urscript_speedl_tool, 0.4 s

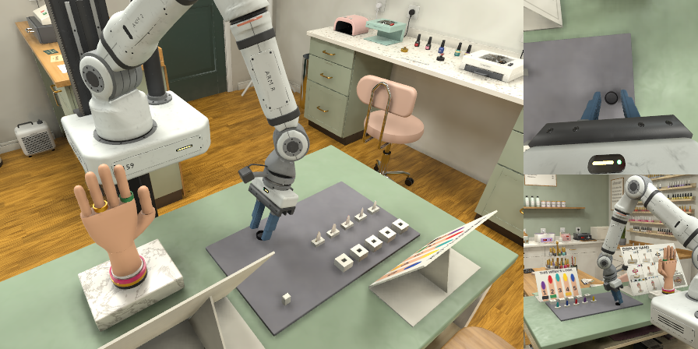R 0 585 601, -28 94 -20, -59 0 81, 36. Base. Camera 1478, 0 58 81, 100 0 0

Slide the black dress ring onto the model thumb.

speedl(in_tool([-0.008, 0.000, 0.021, 0.00, 0.00, 0.00]), a=5)
rq_move(172)
set_base([0.000, 0.000, 0.000])
